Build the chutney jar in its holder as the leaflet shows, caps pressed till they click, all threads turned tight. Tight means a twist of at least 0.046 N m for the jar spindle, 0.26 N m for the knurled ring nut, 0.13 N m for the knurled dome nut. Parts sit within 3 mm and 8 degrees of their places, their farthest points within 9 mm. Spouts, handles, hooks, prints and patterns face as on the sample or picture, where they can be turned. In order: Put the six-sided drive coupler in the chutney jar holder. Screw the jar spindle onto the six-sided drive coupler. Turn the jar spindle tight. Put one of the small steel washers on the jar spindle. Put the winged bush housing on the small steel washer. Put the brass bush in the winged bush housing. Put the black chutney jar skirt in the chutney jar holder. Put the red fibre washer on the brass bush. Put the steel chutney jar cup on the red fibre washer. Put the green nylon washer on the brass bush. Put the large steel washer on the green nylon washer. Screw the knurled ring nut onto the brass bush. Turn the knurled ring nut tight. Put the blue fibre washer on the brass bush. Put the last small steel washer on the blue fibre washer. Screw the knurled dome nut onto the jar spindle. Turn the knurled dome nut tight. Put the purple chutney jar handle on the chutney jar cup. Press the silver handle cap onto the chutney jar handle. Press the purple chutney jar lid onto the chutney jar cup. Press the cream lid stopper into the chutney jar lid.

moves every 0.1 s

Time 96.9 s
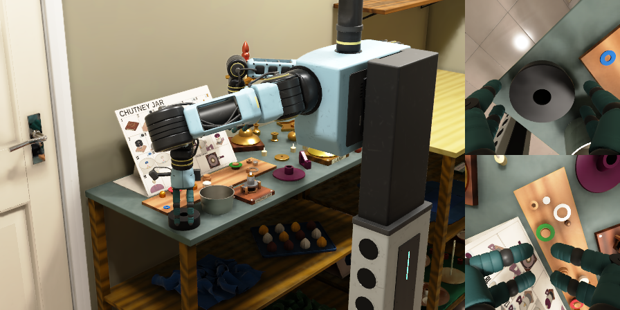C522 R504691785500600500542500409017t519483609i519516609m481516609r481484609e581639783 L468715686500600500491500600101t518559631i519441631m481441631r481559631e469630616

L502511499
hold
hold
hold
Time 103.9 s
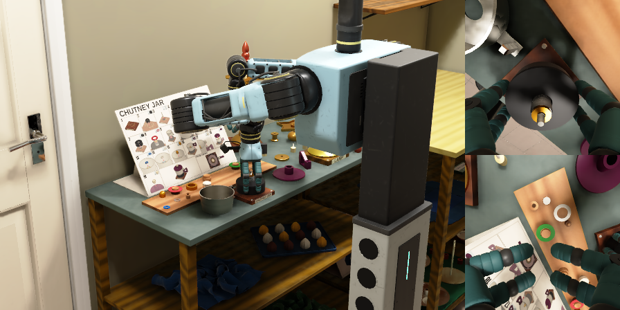C522 R504692785500600500542500409017t519483609i519516609m481516609r481484609e581639783 L515713735501600500491500600078t519546631i519453632m481453631r481546631e476639671

Li501517500m501517500r501484500
Li501517500m501517500r501484500
Li501517500m501517500r501484500
Li501517500m501517500r501484500
Li501517500m501517500r501484500
Li501517500m501517500r501484500
Lt500495500i501509500m501509500r501492500
Lt500499500i500499500m500501500r500499500
Lt500502500i500498500m500498500r500502500
Lt500504500i500496500m500496500r500504500
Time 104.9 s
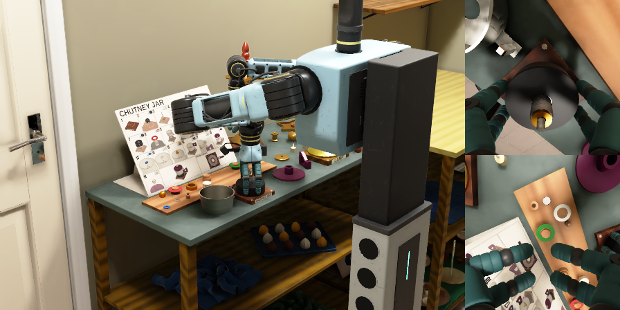C522 R504692785500600500542500409017t519483609i519516609m481516609r481484609e581639783 L515715735501600500491500600082t519548631i519450631m481451631r481548631e476640671

Lt500509500i500492500m500492500r500508500
Lt500508500r500508500
L501499499t500505500i500496500m500495500r500505500
Lt500501500
L501498499
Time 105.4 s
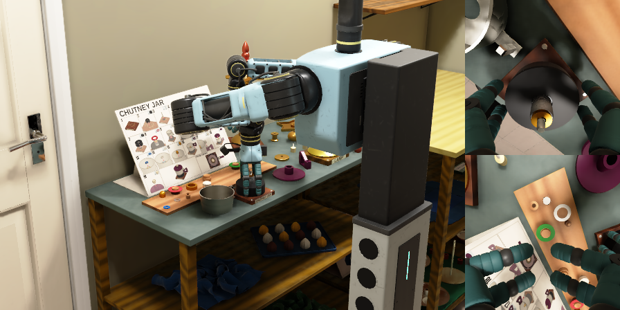C522 R504692785500600500542500409017t519483609i519516609m481516609r481484609e581639783 L515715735501600500491500600097t519556631i519444631m481444631r481555631e476640671

L500496499
L500489499
L500479499
L500470499
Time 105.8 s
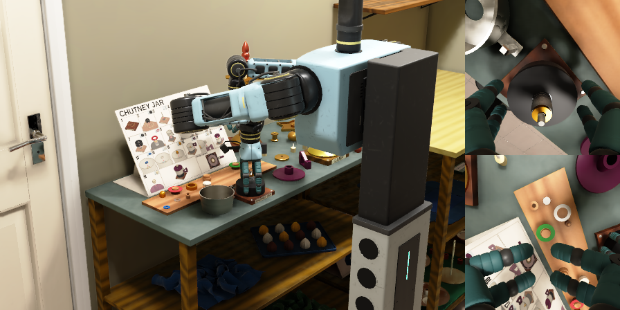C522 R504692785500600500542500409017t519483609i519516609m481516609r481484609e581639783 L515712734501600500491500600096t519556631i519444631m481443631r481555631e476639671

L499465499
L493468499t500489500i500511500m500511500r500489500
L484476499
L473485499t500489500i500510500m500511500r500489500
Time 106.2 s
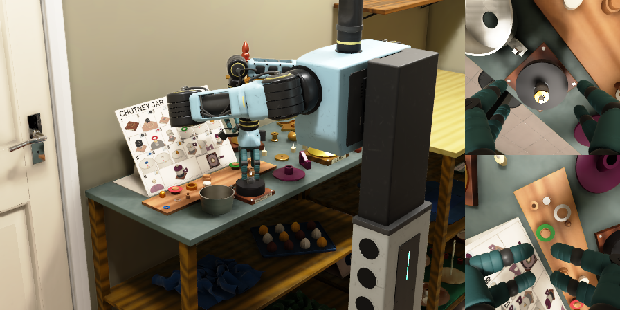C522 R504692785499600500542500409017t519483609i519516609m481516609r481484609e581639783 L513702734501600500491500600081t519548631i519451632m481450631r481549632e474634670

L465493499t500489500i500510500m500511500r500490500
L459497499t500489500i500510500m500511500r500489500
L456499498t500489500i500511500m500511500r500489500
L456499498t500488500i500511500m500511500r500489500
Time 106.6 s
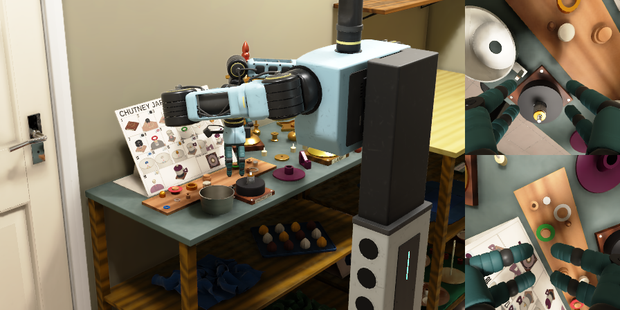C522 R504692785500600500542500409017t519483609i519516609m481516609r481484609e581639783 L501700734501600500491500600057t519535631i519462632m481462631r481537632e471632665

L455500498t500489500i500511500m500512500r500488500
L456500498t500494500i500511500m500511500r500494500
L455500498500500501500t500496499i500506499m500506499r500494499
L455499498t500497499
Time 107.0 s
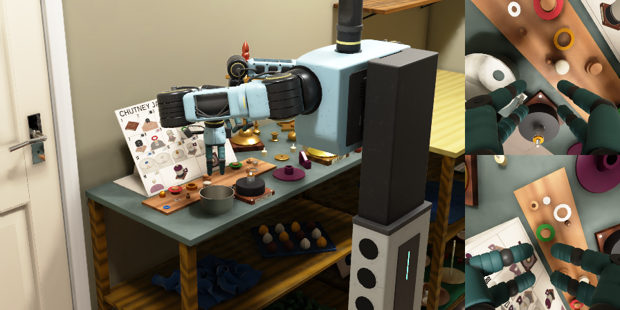C522 R504692785500600500542500409017t519483609i519516609m481516609r481484609e581639783 L487701734501600500491500600036t519525631i519473632m481474631r481527632e469631660

L456499498t500493499i500507498m500507498r500490498
L456499498t500498499i500504499m500504499r500497499
L456500499t500502500i500501500m500500501r500500501
L456504499t500503501m500498501r500503501
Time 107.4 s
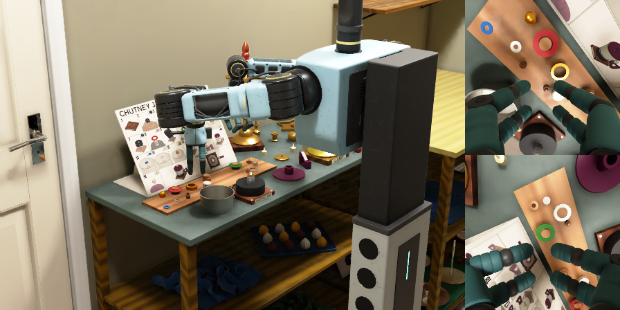C522 R504692785500600500542500409017t519483609i519516609m481516609r481484609e581639783 L472701733501600500491500600028t519522630i519478630m481478630r481522630e468630658

L458512499
L464518498r500501500
L472521498
L483517498
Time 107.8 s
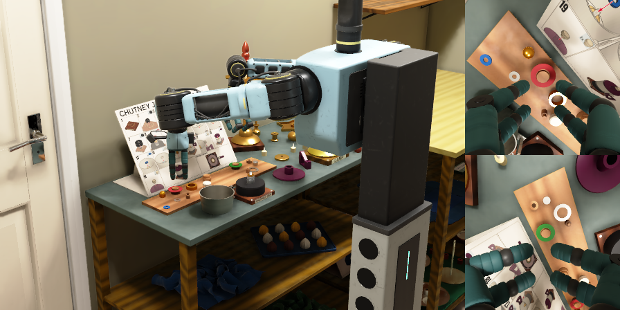C522 R504692785500600500542500409017t519483609i519516609m481516609r481484609e581639783 L460705733501600500491500600031t519524631i519477631m481477631r481524631e469632659

L491510499
L497504499
hold
hold
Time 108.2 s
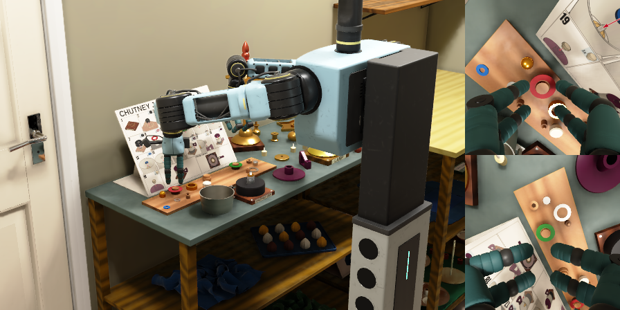C522 R504691785500600500542500409017t519483609i519516609m481516609r481484609e581639783 L457708733500600500491500600031t519524631i519477631m481477631r481524631e469633659

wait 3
L502499500
hold
hold
L501502499
L501506499
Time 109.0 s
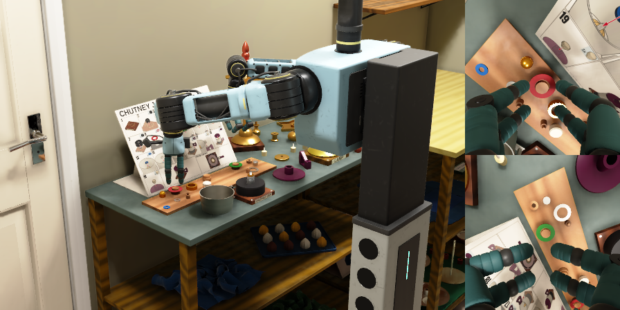C522 R504692785500600500542500409017t519483609i519516609m481516609r481484609e581639783 L458708733500600500491500600031t519524631i519477631m481477631r481524631e469633659

L501513499
L502517500500500501500
L502517500
L501514500
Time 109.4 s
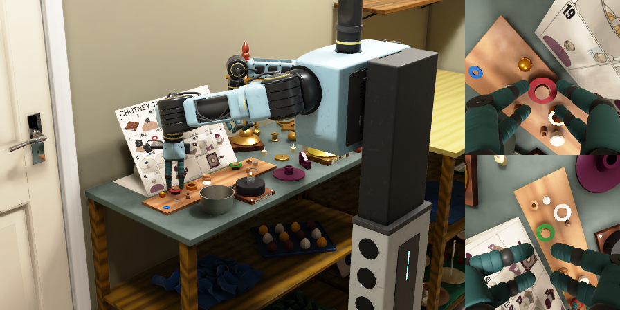C522 R504692785500600500542500409017t519483609i519516609m481516609r481484609e581639783 L458713733500600500491500600031t519524631i519477631m481477631r481524631e470635660

hold
hold
hold
Lt500494500i500505500m500506500r500494500
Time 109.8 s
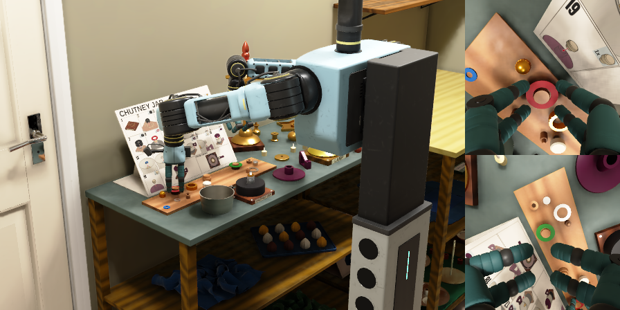C522 R504692785500600500542500409017t519483609i519516609m481516609r481484609e581639783 L458715733500600500491500600031t519524631i519477631m481477631r481524631e470636661

Lt500497500i500501500m500502500r500498500
Lt500495498i500507498m500507498r500492498
Lt500494500i500504500m500505500r500495500
Lt500496500
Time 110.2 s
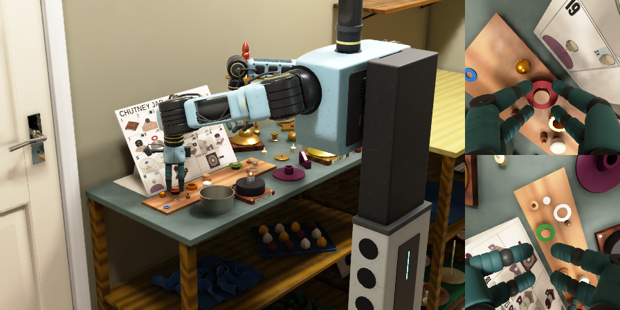C522 R504692785500600500542500409017t519483609i519516609m481516609r481484609e581639783 L458715733499600500491500600020t519518630i519482630m481482630r481518630e470636661

Lt500497501i500502501m500503501r500497501
Lt500497500i500503501m500504500r500496500
Li500504500r500496500
Lt500500499i500501500m500500499
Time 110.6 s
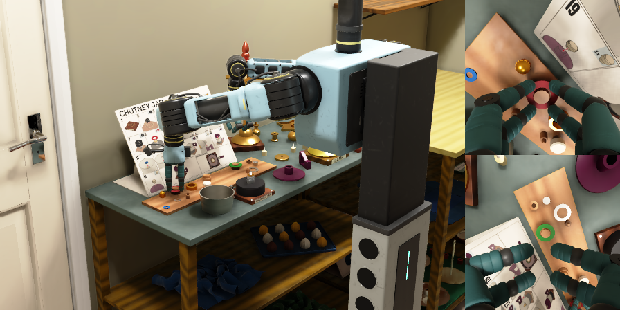C522 R504691785500600500542500409017t519483609i519516609m481516609r481484609e581639783 L458715733499600500491500600016t519515631i519483631m481484631r481515631e470636661

L501500499t500496498i500504498m500506498r500495498
Lt500493497i500509496m500511496r500490496
Li500510496
hold
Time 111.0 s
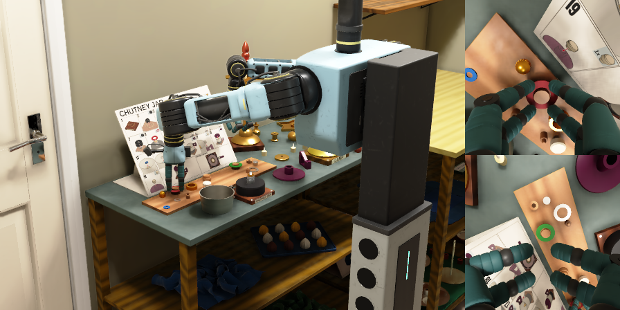C522 R504692785500600500542500409017t519483609i519516609m481516609r481484609e581639783 L458715733499600500491500600016t519515631i519483631m481484631r481515631e470636661

hold
L501498499
L501495499
L501491499
L502487499
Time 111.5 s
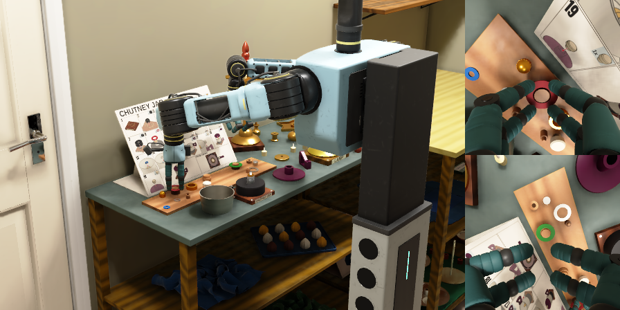C522 R504692785500600500542500409017t519483609i519516609m481516609r481484609e581639783 L458714733499600500491500600016t519515631i519483631m481484631r481515631e470636660

L506479499
L513471500
L529463501
L548461501
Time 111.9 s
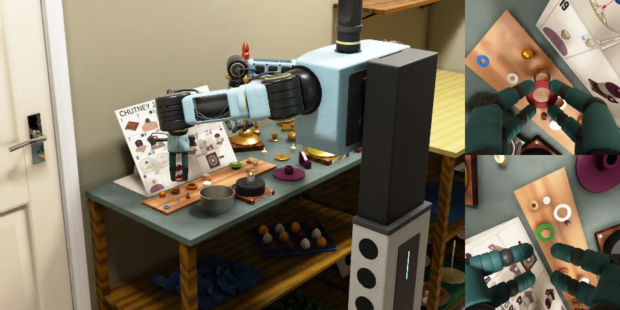C522 R504692785500600500542500409017t519483609i519516609m481516609r481484609e581639783 L463705733499600500491500600016t519515631i519483631m481484631r481515631e469633659

L566465501
L579473501e501490509
L585483500e505495517
L588492500e508499522
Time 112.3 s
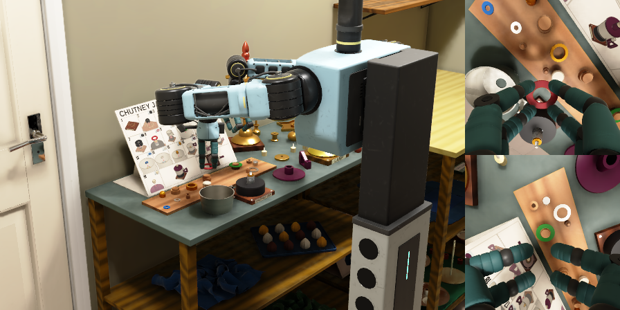C522 R504691785500600500542500409017t519483609i519516609m481516609r481484609e581639783 L486696734499600500491500600016t519515631i519483631m481484631r481515631e468629660

L586498500
L582503500
L567508500
L549512499
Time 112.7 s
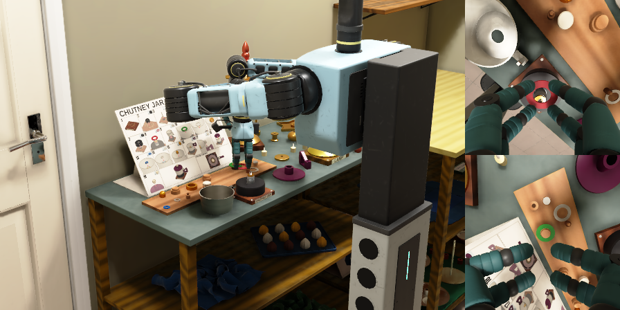C522 R504692785500600500542500409017t519483609i519516609m481516609r481484609e581639783 L510697735499600500491500600016t519515631i519483631m481484631r481515631e472631669

L529510499
L514506499
hold
hold
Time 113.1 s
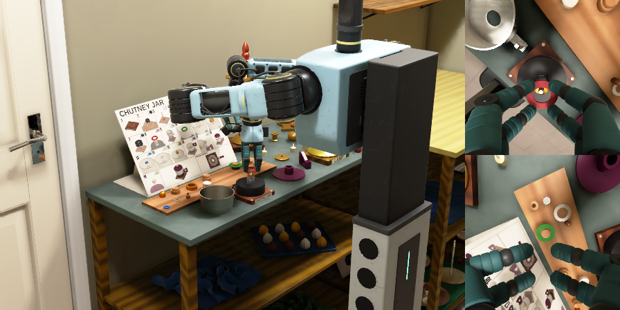C522 R504692785500600500542500409017t519483609i519516609m481516609r481484609e581639783 L516700735499600500491500600016t519515631i519483631m481484631r481515631e474633672

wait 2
L500501499
L499503499
L499505499499500499500
L499506499
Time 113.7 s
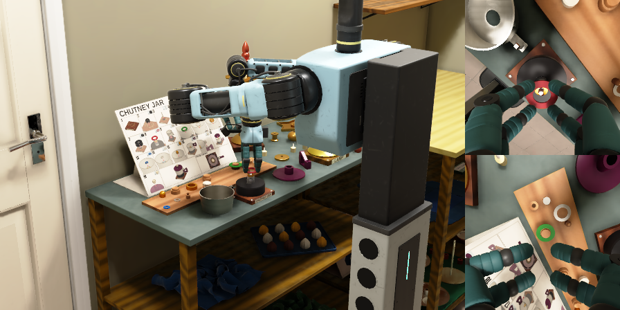C522 R504692785500600500542500409017t519483609i519516609m481516609r481484609e581639783 L515700735500600500491500600016t519515631i519483631m481484631r481515631e474633672

L500506499
L500506499
L500507499
L500507499
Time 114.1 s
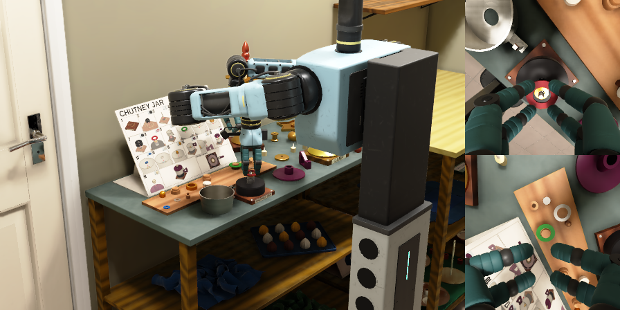C522 R504692785500600500542500409017t519483609i519516609m481516609r481484609e581639783 L515703735500600499491501600016t519515631i519483631m481484631r481515631e475634672

L500507499
L501507499
L501507499
L501507499
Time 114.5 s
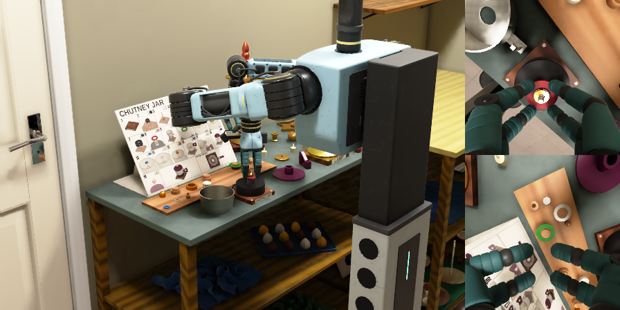C522 R504692785500600500542500409017t519483609i519516609m481516609r481484609e581639783 L515705735500600499491501600016t519515631i519483631m481484631r481515631e475635672

L500506499
L500506499
L500507499
L501507499
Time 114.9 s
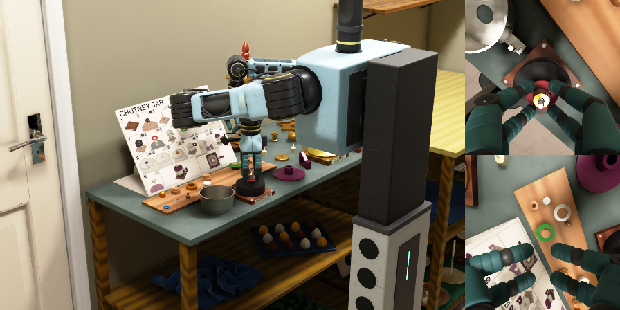C522 R504692785500600500542500409017t519483609i519516609m481516609r481484609e581639783 L515707735500600499491501600016t519515631i519483631m481484631r481515631e475636672

L501507499
L501507499
L500505499
L500503499
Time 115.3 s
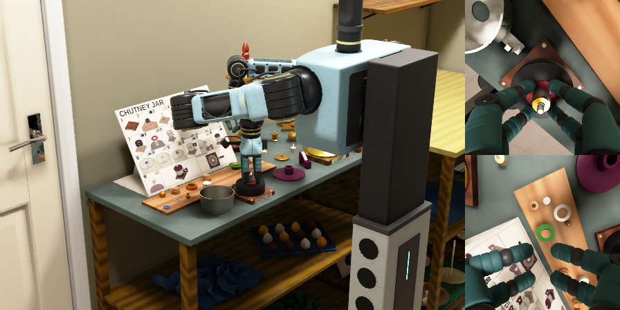C522 R504692785500600500542500409017t519483609i519516609m481516609r481484609e581639783 L515710735500600499491501600016t519515631i519483631m481484631r481515631e476637672

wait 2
Lt499494498i500509497m500510496r500492496
Lt499499499i500504498m500504498r500498498
Lt499504500i500498500m500497500r500504500
Lt499506500i500496500m500495500r500506500
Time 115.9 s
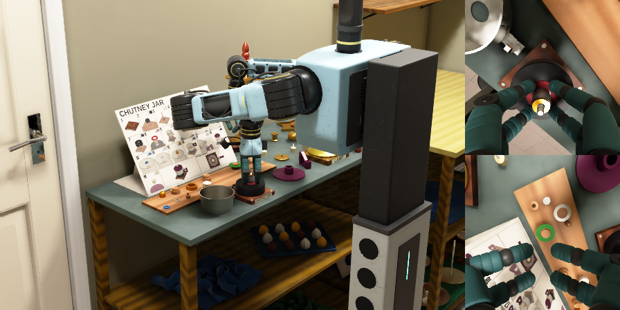C522 R504692785500600500542500409017t519483609i519516609m481516609r481484609e581639783 L515710735500600499491501600016t519516630i519483630m481484631r481515630e476637672

Lt500506501i500495501m500494501r500507501
Lt500505501m500495501r500507501
Lt500504501m500496500
Lm500497500
L500498499m500499500
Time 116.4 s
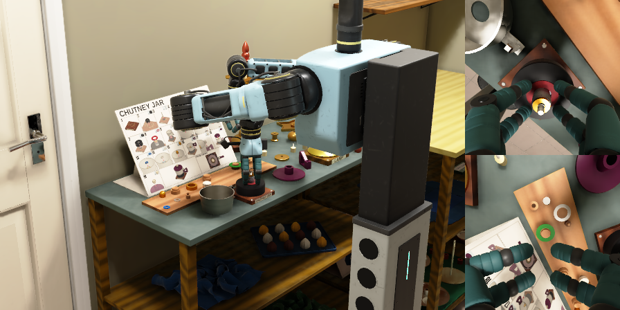C522 R504691785500600500542500409017t519483609i519516609m481516609r481484609e581639783 L515710735500600499491501600027t518522631i519479631m481478631r481522631e476637672

L500495499m500501500r500502500
L500487499r500501500
L500477499t500499500r500499500
L499470497t500511500i500488500m500488500r500511500
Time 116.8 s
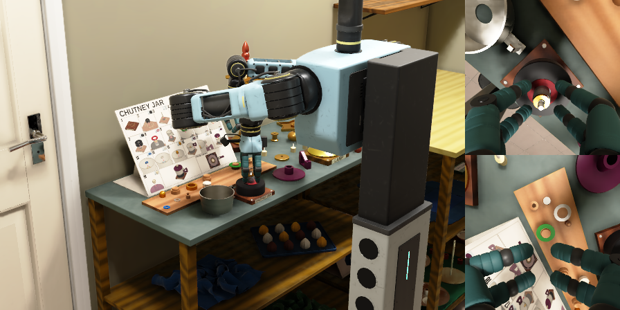C522 R504692785500600500542500409017t519483609i519516609m481516609r481484609e581639783 L515707735500600499491501600028t518523632i519479631m481478631r481523631e475636671

L496470495500499500500t500523500i500476500m500476500r500522500
L493477492t500533500i500466500m500466500r500533500
L490486490500498500500t500530499i500465499m500465499r500534499
L489494488t500521499m500476499r500524499
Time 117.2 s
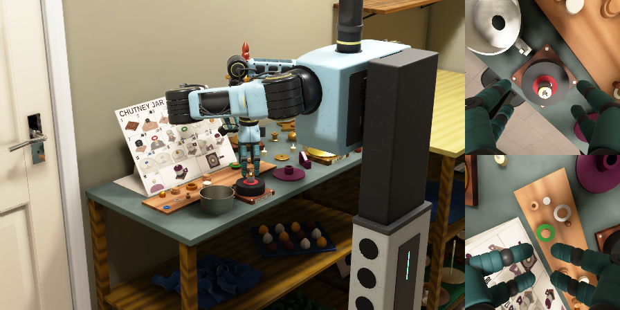C522 R504692785500600500542500409017t519483609i519516609m481516609r481484609e581639783 L513699733500600499490501600091t518555632i519448633m481447632r481552632e473632669

L488498487500498500500
L487499486
L487499486500498500500
L487500486500498500500
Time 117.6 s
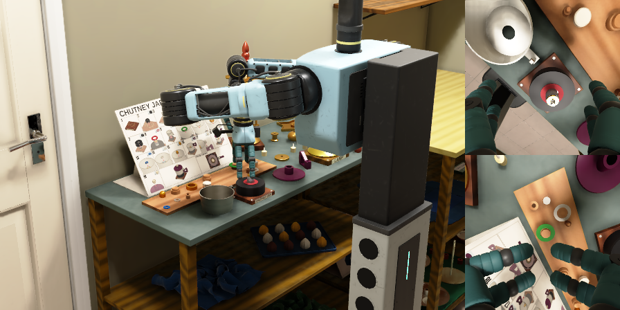C522 R504692785500600500542500409017t519483609i519516609m481516609r481484609e581639783 L509698729500600499488501599112t518566631i519435631m481435631r481565631e470632664

L488500487500498500500
L487500487500498500500
L487500487
L488500487500498500500
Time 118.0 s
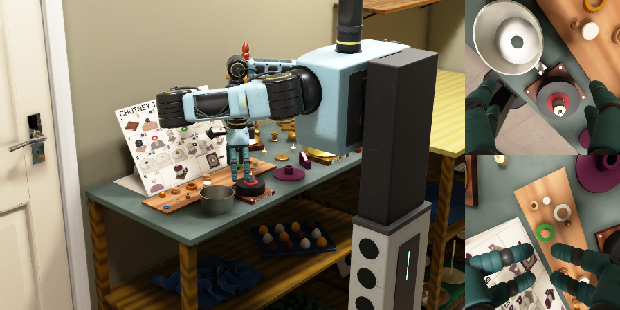C522 R504692785500600500542500409017t519483609i519516609m481516609r481484609e581639783 L505698725501600500486500599112t518566631i519435631m481434631r481566631e468631659

L488500487
L488499487500498500500
L488499487500498500500
L487499487
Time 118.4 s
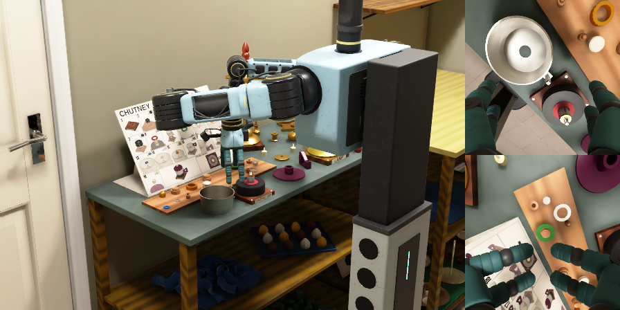C522 R504692785500600500542500409017t519483609i519516609m481516609r481484609e581639783 L501698721501600500484500599112t518566631i519435631m481434631r481566631e467631653

L487500487500498500500
L488500487
L487500487500498500500
L488500487500498501500
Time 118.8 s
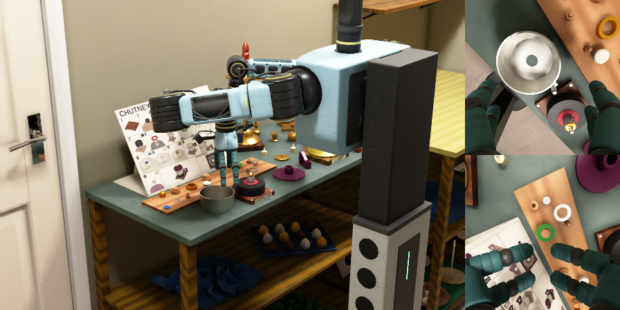C522 R504692785500600500542500409017t519483609i519516609m481516609r481484609e581639783 L497698717501600500482500598112t518566631i519435631m481434631r481566631e466630648

L488500487
L488504487500498500500
L488511487500498500500
L489518488
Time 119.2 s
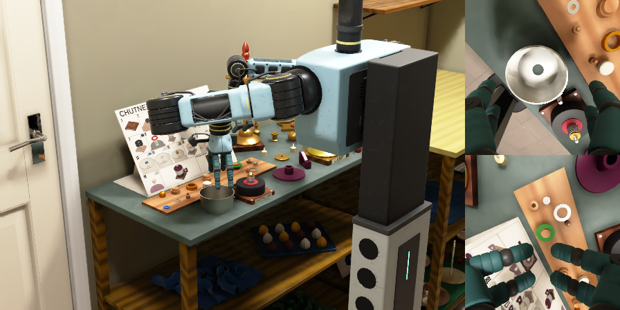C522 R504691785500600500542500409017t519483609i519516609m481516609r481484609e581639783 L493700713501600500480500598112t518566631i519435631m481434631r481566631e465630643

L492521491
L495518494
hold
hold
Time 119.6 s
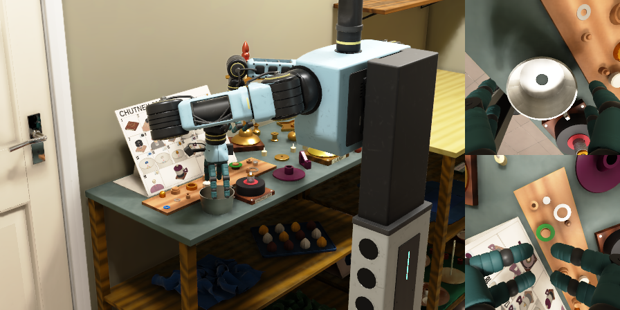C522 R504692785500600500542500409017t519483609i519516609m481516609r481484609e581639783 L490706711501600500479500598112t518566631i519435631m481434631r481566631e466632640

L501501499
hold
hold
L501503499500499500500
L501507499
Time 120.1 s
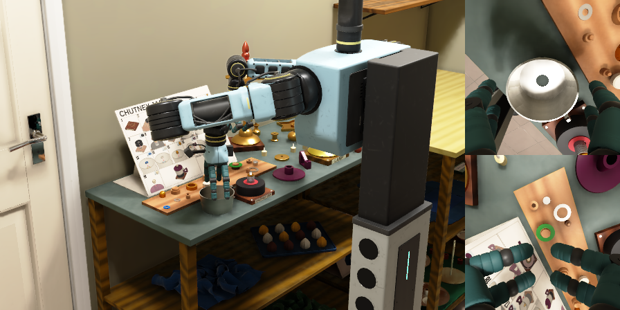C522 R504692785500600500542500409017t519483609i519516609m481516609r481484609e581639783 L490706710501600500479500598112t518566631i519435631m481434631r481566631e466632640

L501514499500499501500e501503505
L501519499500499501500
L501519500
L501516500
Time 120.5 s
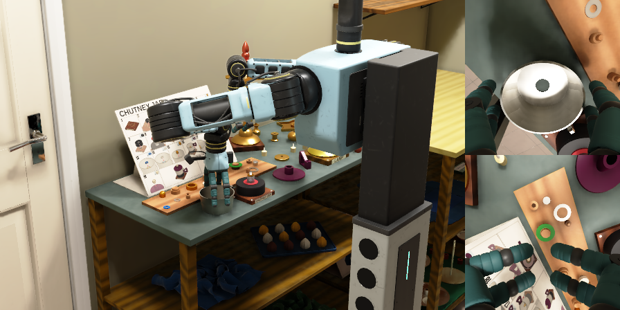C522 R504692785500600500542500409017t519483609i519516609m481516609r481484609e581639783 L490712710500600500478500598112t518566631i519435631m481434631r481566631e466634641

hold
hold
hold
Lt500495500i500506500m500506500r500494500
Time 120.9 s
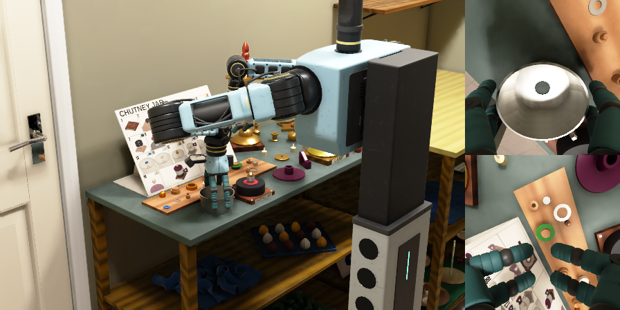C522 R504691785500600500542500409017t519483609i519516609m481516609r481484609e581639783 L490714710500600500478500598112t518565631i519435631m481435631r481565631e466635642

Lt500488500i500512500m500512500r500488500
Li500512500m500512500r500488500
Lt500499500i500502501m500502501r500498501
Lt500497501i500509502m500508502r500492502
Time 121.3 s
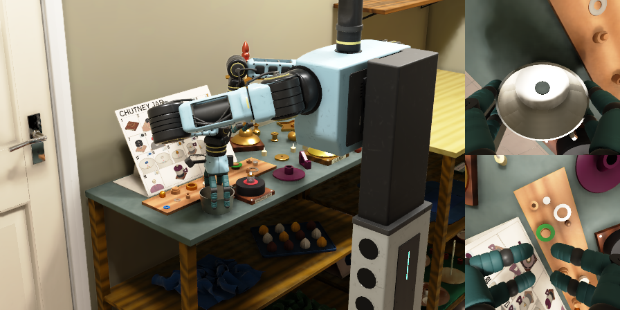C522 R504692785500600500542500409017t519483609i519516609m481516609r481484609e581639783 L490714710500600500478500598099t518557631i519443631m481443631r481557631e466635642

Lt500489502i500519503m500519503r500482503
Lt500484502i500525502m500525502r500475502
Lr500476502
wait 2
L501498499
L501496499
L501493499
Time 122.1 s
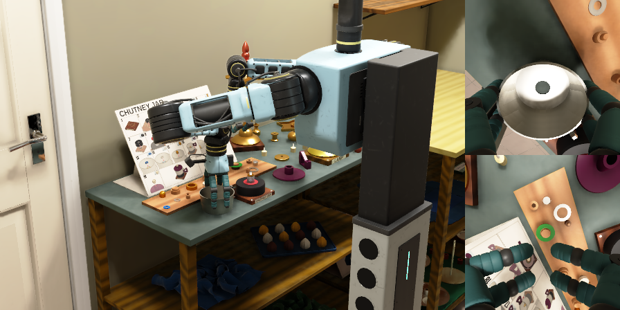C522 R504692785500600500542500409017t519483609i519516609m481516609r481484609e581639783 L490713710500600500478500598092t519554632i519446632m481446632r481555632e466635642

L500488500
L501480500
L501471500
L502464499
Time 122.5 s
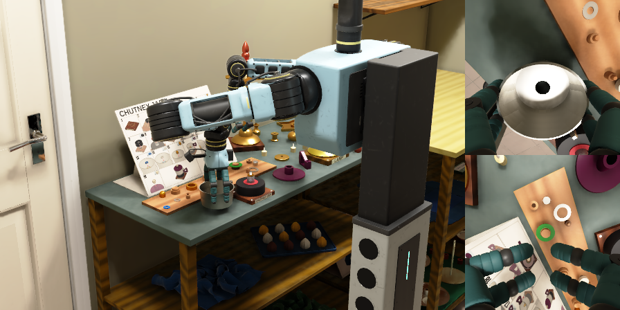C522 R504692785500600500542500409017t519483609i519516609m481516609r481484609e581639783 L490708710500600500478500598092t519554632i519446632m481446632r481555632e466633641

L502459501
L509459506
L517460515500501500500
L532467529500502500500
